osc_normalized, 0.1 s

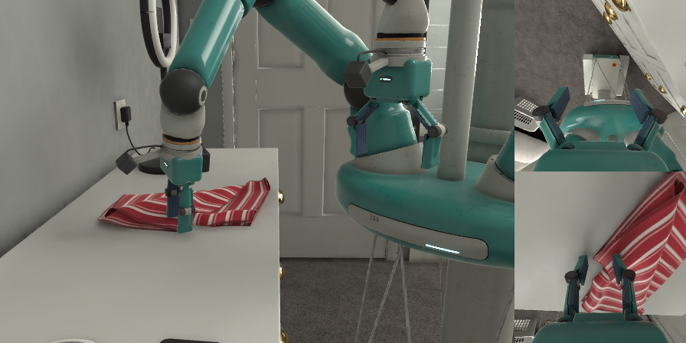R 511 -279 830, -6 -23 -97, -22 -95 24, 42. L 394 71 971, 0 0 -100, 0 -100 0, 96. Camera 951 409 1127, -65 -71 -26, -73 68 -1

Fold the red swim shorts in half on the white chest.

[0.000, 0.002, -0.017, 0.000, 0.000, 0.000, 0.11, 0.000, 0.000, 0.000, 0.000, 0.000, 0.000, -1.00]
